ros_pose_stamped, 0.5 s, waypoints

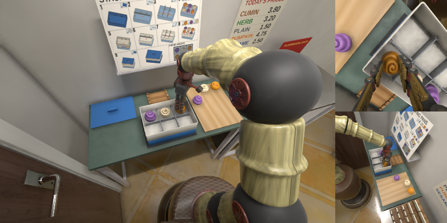R 539 100 128, -4 2 -100, -86 50 4, 36. Base. Camera 49 190 770, 57 -2 -82, -3 -100 0
pose: {position: {x: 0.5394, y: 0.1001, z: 0.1276}, orientation: {x: 0.498, y: -0.867, z: -0.017, w: 0.012}}
gripper: {position: 0.0363}
base: {forward: 0.0000, left: 0.0000, turn_left: 0.000}

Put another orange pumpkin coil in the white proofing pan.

pose: {position: {x: 0.5394, y: 0.0999, z: 0.1174}, orientation: {x: 0.498, y: -0.867, z: -0.017, w: 0.010}}
gripper: {position: 0.0684}
